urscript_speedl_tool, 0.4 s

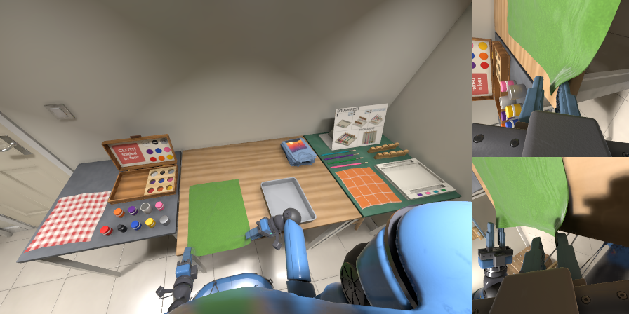R 67 802 227, -75 64 -15, 65 76 -3, 20. L -212 807 160, -15 50 85, 9 87 -49, 20. Base. Camera 845, 0 74 68, 100 0 0

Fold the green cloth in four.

speedl(in_tool([0.003, 0.000, -0.066, -0.01, -0.02, -0.04]), a=5) # right
rq_move(201) # right
speedl(in_tool([-0.002, -0.001, -0.045, -0.02, 0.00, 0.00]), a=5) # left
rq_move(201) # left
set_base([0.000, 0.000, 0.000])
